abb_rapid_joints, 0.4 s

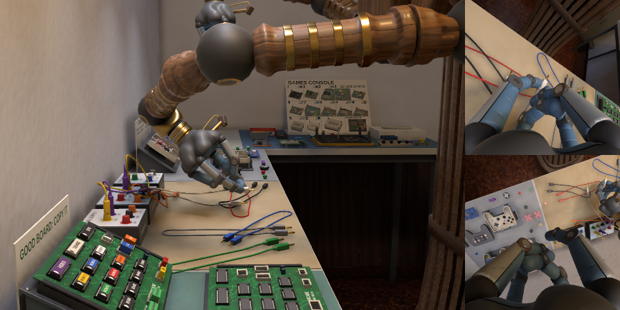R joints 87 108 -75 107 120 -99 0, 519 -497 367, -7 13 -99, 90 43 0, 0, tips 0 20 149, 20 0 179, 0 -24 107, -19 0 179. L joints 1 86 -108 73 132 -100 54, 484 -99 69, -73 20 -66, -63 18 76, 0, tips 0 -20 148, 14 0 177, 0 24 107, -11 0 176. Torso joints 301. Base. Camera 581 1174 383, -6 -98 -18, -100 6 0
T_ROB_R: MoveAbsJ [86.6,107.6,-74.9,106.9,119.6,-98.7,-0.3], vmax, fine, tool0;
T_ROB_R: g_MoveTo 0.0;
T_ROB_R: Set_thumb [0.0,19.9,149.1];
T_ROB_R: Set_index [20.1,0.5,178.9];
T_ROB_R: Set_middle [0.0,-24.4,107.3];
T_ROB_R: Set_ring [-19.2,0.1,178.8];
T_ROB_L: MoveAbsJ [0.9,86.5,-108.3,72.9,132.0,-100.3,53.5], vmax, fine, tool0;
T_ROB_L: g_MoveTo 0.0;
T_ROB_L: Set_thumb [0.0,-20.0,147.9];
T_ROB_L: Set_index [14.5,-0.1,176.7];
T_ROB_L: Set_middle [0.0,24.2,107.5];
T_ROB_L: Set_ring [-11.4,0.2,175.9];
Set_torso [300.7];
Set_base [0.0,0.0,0.0];

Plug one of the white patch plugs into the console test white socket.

T_ROB_R: MoveAbsJ [86.6,107.7,-74.9,106.9,119.7,-98.8,-0.3], vmax, fine, tool0;
T_ROB_R: Set_thumb [0.0,25.7,142.4];
T_ROB_R: Set_index [20.0,0.4,178.9];
T_ROB_R: Set_middle [0.0,-25.6,113.0];
T_ROB_R: Set_ring [-19.5,0.1,179.0];
T_ROB_L: MoveAbsJ [4.0,88.5,-106.6,77.5,138.8,-100.6,59.7], vmax, fine, tool0;
T_ROB_L: Set_thumb [0.0,-25.8,141.3];
T_ROB_L: Set_index [-5.2,0.1,164.1];
T_ROB_L: Set_middle [0.0,25.6,112.9];
T_ROB_L: Set_ring [6.9,0.2,164.1];
